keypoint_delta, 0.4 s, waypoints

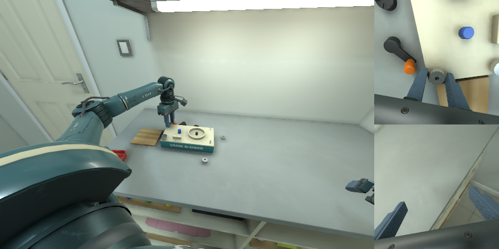R 421 285 114, 57 70 43, 59 1 -81, 110. L -92 371 566, 1 100 0, -52 1 -85, 32. Base. Head 39 34. Camera 439, 0 56 83, 100 0 0

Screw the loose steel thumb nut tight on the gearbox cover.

R500500500 L500500500533499525466500475 B500500500 E499500
